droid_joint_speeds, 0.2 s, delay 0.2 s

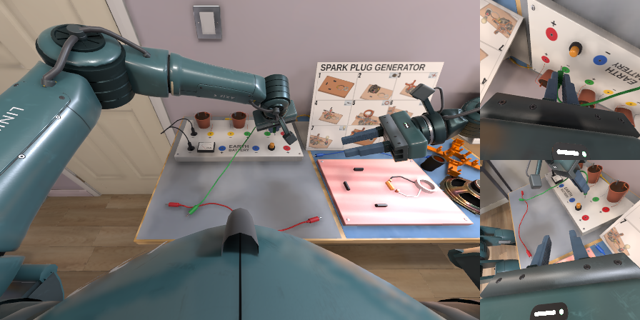R joints 53 89 -56 111 -41 58 -70, 404 -277 158, 22 80 -56, 97 -26 1, 36. L joints 103 -1 -109 81 -107 58 -80, 545 -114 106, 52 -20 -83, -7 96 -28, 10. Torso joints 316. Base. Head 0 49. Camera 108 0 442, 66 0 -75, 0 -100 0

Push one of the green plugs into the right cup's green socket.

[0.00, 0.00, 0.00, 0.00, 0.00, 0.00, 0.00, 0.67, -0.09, -0.08, -0.24, -0.23, -0.29, -0.26, -0.49, 1.00, 0.000, 0.000, 0.000, 0.00, 0.00, 0.00]
